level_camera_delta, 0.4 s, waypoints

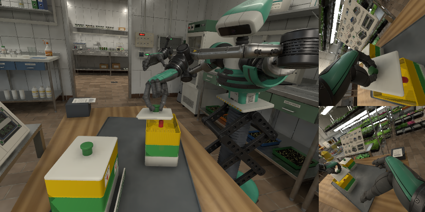R -11 111 941, 19 48 -85, -97 -4 -24, 96, tips 15 -12 123, 21 106 124, 4 106 125, -13 107 122, -28 104 102. L 2 200 539, 3 91 -40, 92 13 38, 14, tips 13 -33 124, 24 -61 126, 6 -63 124, -10 -43 56, -22 -41 51. Camera 388, 2 34 94, 100 -6 0

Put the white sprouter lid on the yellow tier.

R500500500500500500500 L524512501500500499486t504483495i497512496m500505497r500500499l501501501
